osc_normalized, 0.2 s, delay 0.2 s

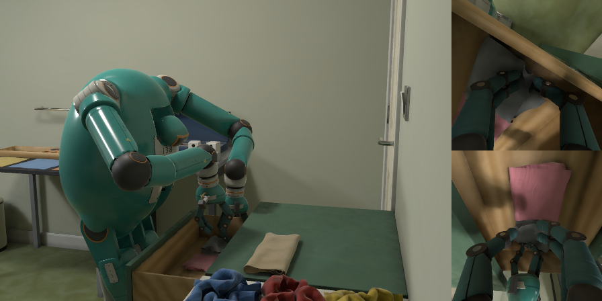R 330 -115 803, 8 20 -98, -100 1 -8, 30, tips 0 -24 145, 12 23 147, -12 23 146. L 344 37 719, -2 -2 -100, 89 46 -3, 22, tips 0 20 145, 12 -19 147, -12 -19 147. Base. Camera 758 -1509 1299, -27 95 -17, 96 27 -1

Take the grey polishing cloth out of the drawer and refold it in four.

[0.000, 0.000, 0.000, 0.000, 0.000, 0.000, 0.52, 0.000, 0.000, 0.000, 0.000, 0.000, 0.000, 0.000, 0.000, 0.000, 0.001, 0.000, -0.007, 0.000, 0.000, 0.000, 0.65, 0.000, 0.000, 0.000, 0.000, 0.000, 0.000, 0.000, 0.000, 0.000, 0.000, 0.000, 0.000]
